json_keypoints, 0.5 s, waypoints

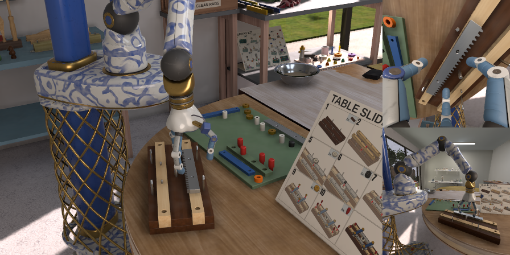R 436 -286 848, 7 4 -100, -84 -53 -8, 87, tips 0 -49 147, 46 26 147, -46 26 147. Base. Camera 937 -1207 1426, -43 80 -42, 89 45 -4
{"arm": {"points": [427.5, -290.6, 967.3, 480.9, -257.3, 851.9, 390.4, -313.9, 843.4], "thumb": [0.0, -49.4, 146.8], "index": [45.6, 26.3, 146.6], "middle": [-45.6, 26.1, 146.7]}, "base": [0.0, 0.0, 0.000]}

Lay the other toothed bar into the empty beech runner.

{"arm": {"points": [434.1, -277.7, 980.5, 471.8, -246.1, 864.1, 411.0, -297.2, 857.8], "thumb": [0.0, -36.2, 146.8], "index": [32.5, 18.6, 146.7], "middle": [-32.5, 18.3, 146.7]}}
